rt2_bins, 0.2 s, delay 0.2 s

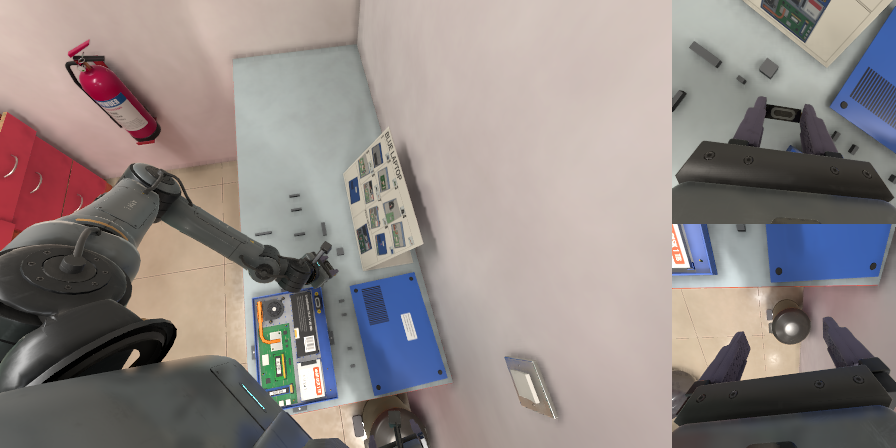R 114 -222 160, 12 4 -99, 87 -49 9, 94. L 333 181 79, 49 -11 -87, -22 -97 -1, 45. Base. Head 41 69. Camera 202 36 955, 27 24 -93, 65 -76 0

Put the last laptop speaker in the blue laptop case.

0 128 128 128 128 128 128 0 99 104 127 128 128 113 159 128 128 128 128 128
